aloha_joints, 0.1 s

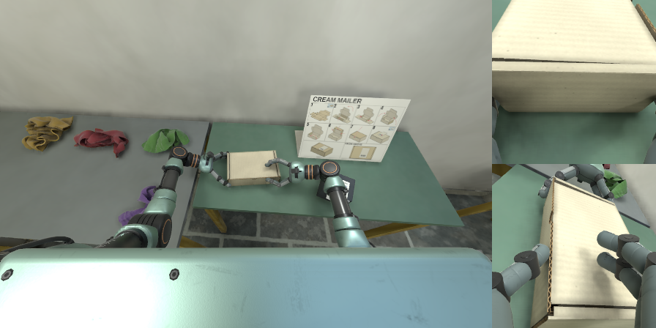R joints 2 13 86 83 -79 -28, 470 -103 85, 19 92 -33, 88 -1 47, 46, tips 0 -33 146, 12 30 147, -12 31 147. L joints 19 5 62 68 -87 -9, 516 77 34, 2 -88 -47, -100 -2 0, 126, tips 0 84 140, 12 -80 142, -12 -78 144. Torso joints 766. Base. Head 0 58. Camera 123 -1 713, 53 0 -85, 0 -100 0
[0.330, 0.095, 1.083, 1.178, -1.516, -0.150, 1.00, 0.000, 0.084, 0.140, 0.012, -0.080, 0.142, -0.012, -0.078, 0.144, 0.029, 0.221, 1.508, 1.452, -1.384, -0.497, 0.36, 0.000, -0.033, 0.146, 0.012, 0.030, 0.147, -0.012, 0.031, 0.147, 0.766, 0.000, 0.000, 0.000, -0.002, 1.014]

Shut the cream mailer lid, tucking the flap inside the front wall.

[0.333, 0.095, 1.076, 1.177, -1.522, -0.156, 1.00, 0.000, 0.086, 0.139, 0.012, -0.082, 0.142, -0.012, -0.081, 0.142, 0.023, 0.252, 1.596, 1.470, -1.391, -0.413, 0.29, 0.000, -0.029, 0.145, 0.012, 0.028, 0.147, -0.012, 0.030, 0.147, 0.766, 0.000, 0.000, 0.000, -0.002, 1.014]
